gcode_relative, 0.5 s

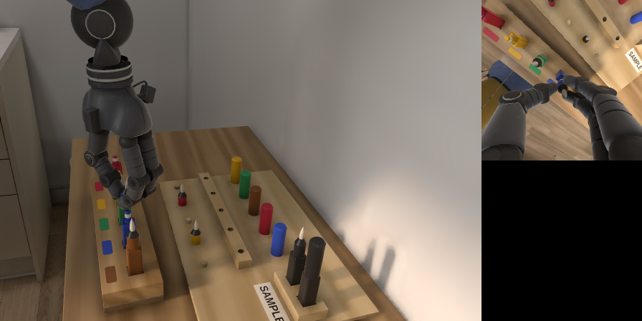R 611 -78 147, 4 -1 -100, 80 -60 4, 8, tips 0 -19 175, 15 12 178, -15 12 177. Camera 719 -651 517, 11 87 -47, 99 -9 6

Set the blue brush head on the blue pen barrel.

G91 G1 X-0.2 Y1.1 Z-26.1 A-0.8 B-5.8 C0.4 S5.2
